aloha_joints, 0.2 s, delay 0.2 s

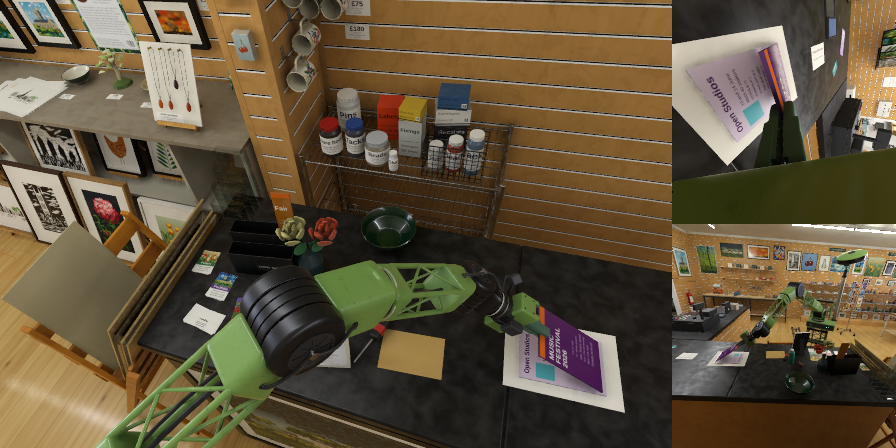R joints 14 61 69 -81 38 22, 1131 -417 110, 38 -72 -59, 27 -52 81, 3. Torso joints 772. Camera 537 -459 1077, 41 52 -75, 69 -71 -11
[0.245, 1.070, 1.203, -1.413, 0.655, 0.378, 0.03, 0.772]

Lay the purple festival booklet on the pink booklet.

[0.245, 1.070, 1.204, -1.414, 0.655, 0.379, 0.35, 0.772]
